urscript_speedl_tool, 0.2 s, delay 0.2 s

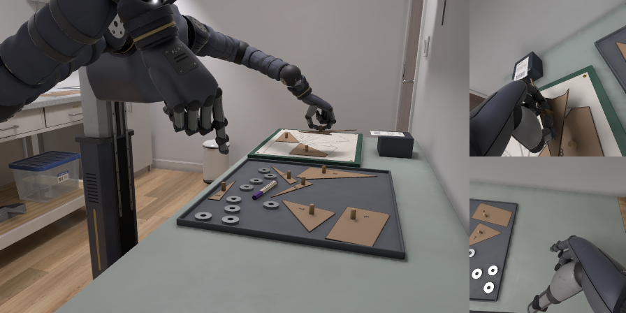R -59 108 580, -8 84 54, 74 41 -53, 72, tips 15 -12 123, 15 106 124, 6 44 75, -10 40 66, -21 39 60. L 306 264 1357, 5 100 0, -100 5 4, 2, tips 17 -33 107, 18 -57 108, 7 -44 71, -10 -40 63, -21 -39 57. Base. Camera 363, 0 26 97, 100 0 0

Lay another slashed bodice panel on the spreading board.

speedl(in_tool([0.000, 0.000, 0.000, 0.00, 0.00, 0.00]), a=5) # right
rq_move(64) # right
set_thumb([0.000, 0.000, 0.000]) # right
set_index([0.000, 0.000, 0.000]) # right
set_middle([0.000, 0.000, 0.000]) # right
set_ring([0.000, 0.000, 0.000]) # right
set_little([0.000, 0.000, 0.000]) # right
speedl(in_tool([-0.220, -0.074, 0.003, 0.01, -0.01, -0.35]), a=5) # left
rq_move(254) # left
set_thumb([0.000, 0.000, 0.000]) # left
set_index([0.000, 0.000, 0.000]) # left
set_middle([0.000, 0.000, 0.000]) # left
set_ring([0.000, 0.000, 0.000]) # left
set_little([0.000, 0.000, 0.000]) # left
set_base([0.000, 0.000, 0.00])
